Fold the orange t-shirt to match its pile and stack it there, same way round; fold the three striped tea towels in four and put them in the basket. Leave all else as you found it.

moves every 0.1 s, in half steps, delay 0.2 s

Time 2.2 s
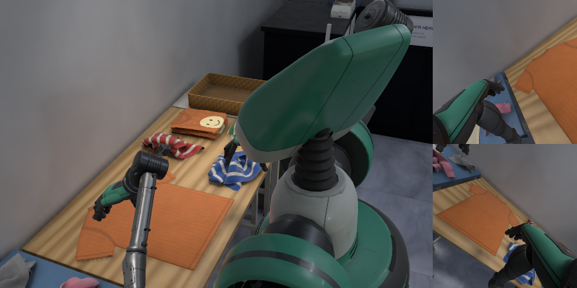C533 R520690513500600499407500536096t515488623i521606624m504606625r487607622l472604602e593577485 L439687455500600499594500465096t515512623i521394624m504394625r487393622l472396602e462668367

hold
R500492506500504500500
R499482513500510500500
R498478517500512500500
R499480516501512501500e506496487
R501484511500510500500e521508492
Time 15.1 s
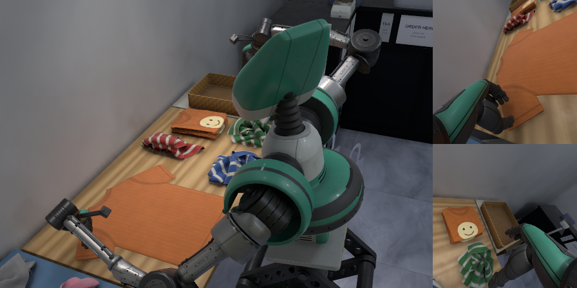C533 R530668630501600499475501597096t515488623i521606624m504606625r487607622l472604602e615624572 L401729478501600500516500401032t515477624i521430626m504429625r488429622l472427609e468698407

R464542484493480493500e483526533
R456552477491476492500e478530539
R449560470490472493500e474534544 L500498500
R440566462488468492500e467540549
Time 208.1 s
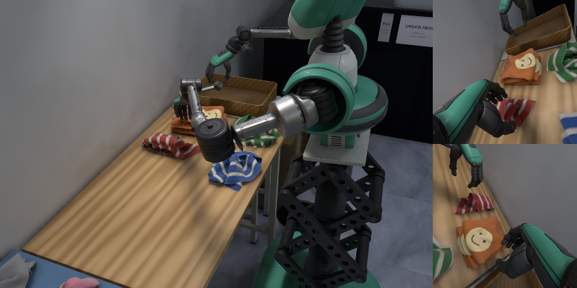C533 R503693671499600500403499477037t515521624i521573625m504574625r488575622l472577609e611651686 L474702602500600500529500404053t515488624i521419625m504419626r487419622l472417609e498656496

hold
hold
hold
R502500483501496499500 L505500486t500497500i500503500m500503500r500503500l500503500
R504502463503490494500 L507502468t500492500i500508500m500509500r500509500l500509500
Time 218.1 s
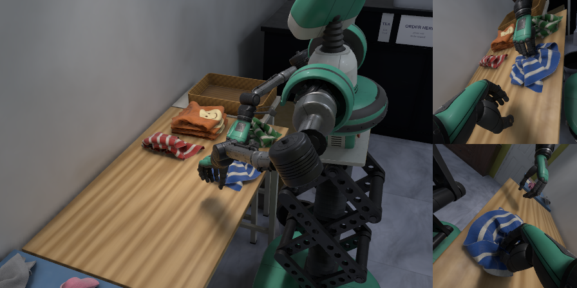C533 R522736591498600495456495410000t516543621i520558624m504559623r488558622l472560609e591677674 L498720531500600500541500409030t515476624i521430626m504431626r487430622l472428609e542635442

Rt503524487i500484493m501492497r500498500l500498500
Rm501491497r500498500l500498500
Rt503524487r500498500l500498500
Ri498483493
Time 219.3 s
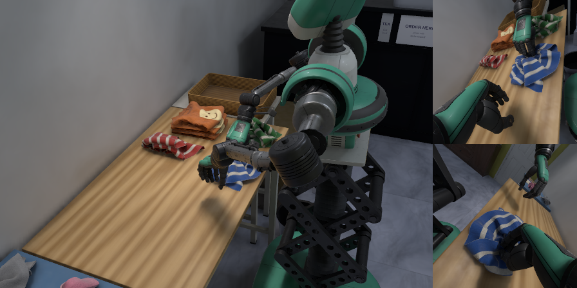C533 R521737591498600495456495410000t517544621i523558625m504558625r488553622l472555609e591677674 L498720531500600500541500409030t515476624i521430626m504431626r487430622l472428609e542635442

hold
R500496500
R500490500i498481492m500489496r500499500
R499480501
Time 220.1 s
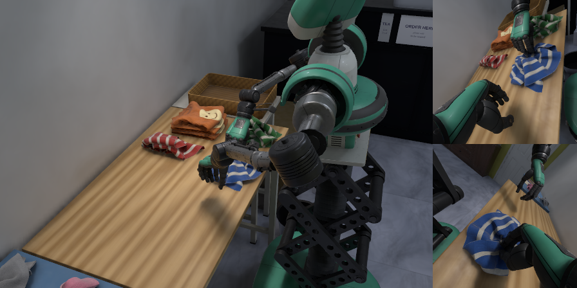C533 R521731591498600495456495410000t517544622i521558625m504557625r488552622l472554609e590675675 L498720531500600500541500409030t515476624i521430626m504431626r487430622l472428609e542635442

R499472504
R499478501m501489495
R499484501r500499500l500499500
R499490501t503523487i492482492m501492496
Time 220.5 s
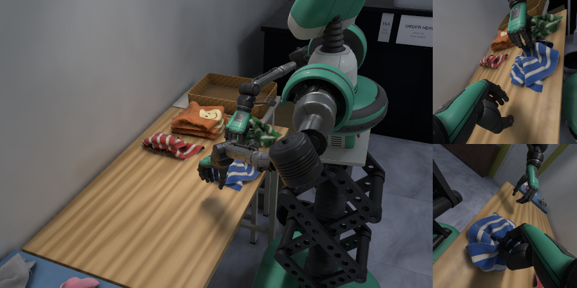C533 R521725592498600495456495410000t517548620i528556625m504554624r488552622l472554609e590673676 L498720531500600500541500409030t515476624i521430626m504431626r487430622l472428609e542635442

Rt503523487
R500498500l500499500
Ri496479491
Rr500499500
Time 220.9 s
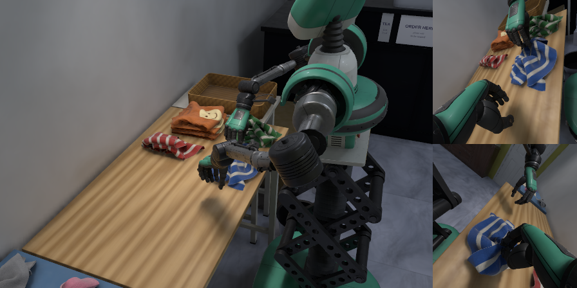C533 R521724592498600495456495410000t514550620i522559626m504555625r488551622l472553609e590673676 L498720531500600500541500409030t515476624i521430626m504431626r487430622l472428609e542635442

hold
Rm500490495
Rt505523487
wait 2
Rl500499500
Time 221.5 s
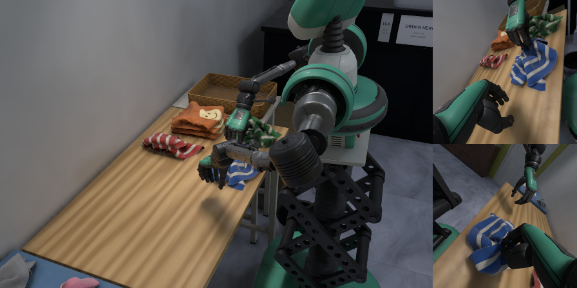C533 R521724592498600495456495410000t514550620i523559626m503555625r488550622l472552609e590673676 L498720531500600500541500409030t515476624i521430626m504431626r487430622l472428609e542635442

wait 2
R497490500500504500500i497477490
R495478503501510499500
R490466505501516499500
R486458504501518499500
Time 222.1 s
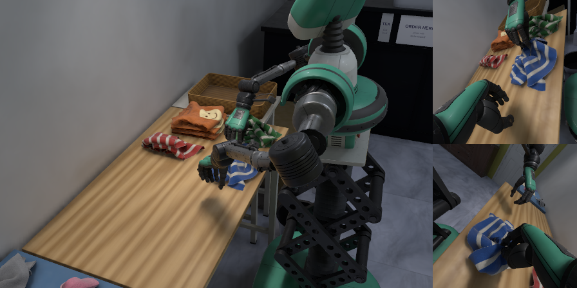C533 R520722593498600496453495412000t513550620i521559626m502554625r488550622l472551609e590672676 L498720531500600500541500409030t515476624i521430626m504431626r487430622l472428609e542635442

R486456504501520499500
R485454505503520500500
R486454504503520497500
R486454504503520497500
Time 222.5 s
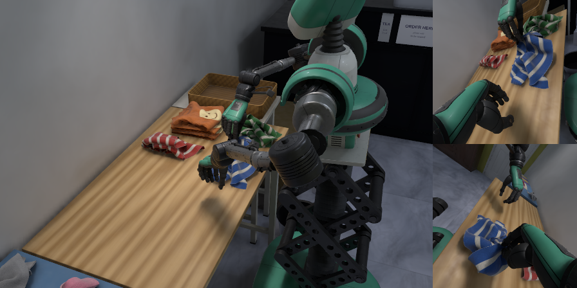C533 R517712594498600498439497421000t513550620i520559626m502554625r488550622l472551609e588670677 L498720531500600500541500409030t515476624i521430626m504431626r487430622l472428609e542635442

R485454505501520499500
R485456505503520500500
R488460505503520500500
R489464503501516499500
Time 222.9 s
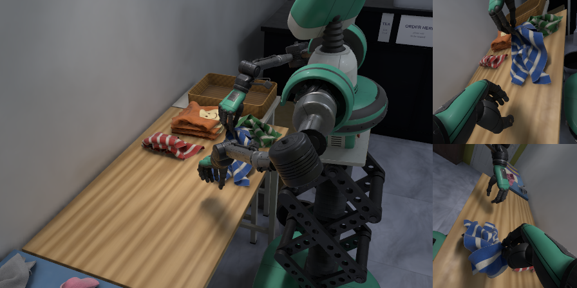C533 R514703595499600499429499429000t513550620i520559626m502554625r488550622l472551609e584668677 L498720531500600500541500409030t515476624i521430626m504431626r487430622l472428609e542635442

R492472503501512499500
R496482502501508499500
R497490500500504500500
hold
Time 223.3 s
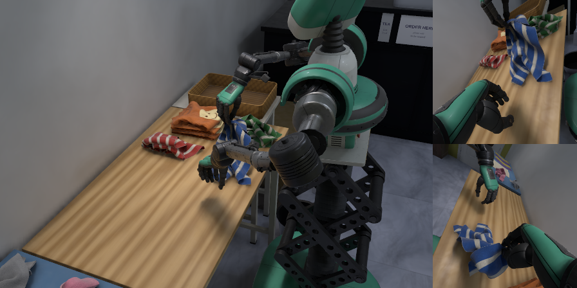C533 R512697595500600500423500437000t513550620i520559626m502554625r488550622l472551609e582667676 L498720531500600500541500409030t515476624i521430626m504431626r487430622l472428609e542635442

hold
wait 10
R493494499500502500500
R484490499
R474484499500504500500
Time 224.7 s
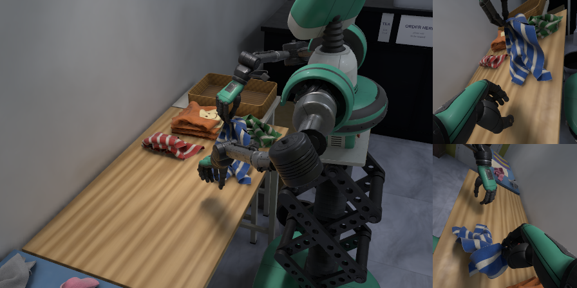C533 R511697595500600500422500437000t513550620i520559626m502554625r488550622l472551609e581667676 L498720531500600500541500409030t515476624i521430626m504431626r487430622l472428609e542635442

R470480497500506500500
R467478498500506500500e471488490
R467478498500506500500
R466478496500506503500
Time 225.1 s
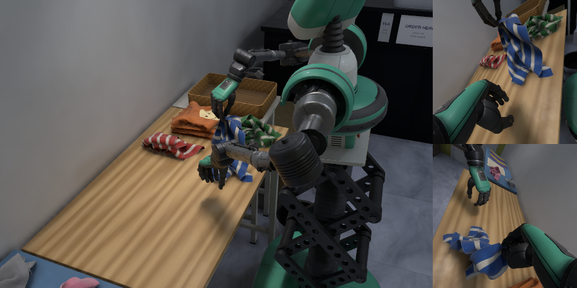C533 R504692595501600500420501440000t513550620i520560626m502554625r488550622l472551609e575666674 L498720531500600500541500409030t515476624i521430626m504431626r487430622l472428609e542635442

R466478496500508503500
R466476499500508500500
R467478498500506500500
R467478498500506500500
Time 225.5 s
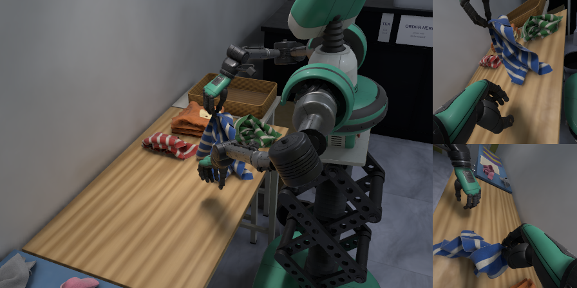C533 R498688594500600500417500444000t513550620i520560626m502554625r488550622l472551609e569664671 L498720531500600500541500409030t515476624i521430626m504431626r487430622l472428609e542635442

R467478498500506500500
R466478496500506500500
R466478496500506503500
R470480497500506503500
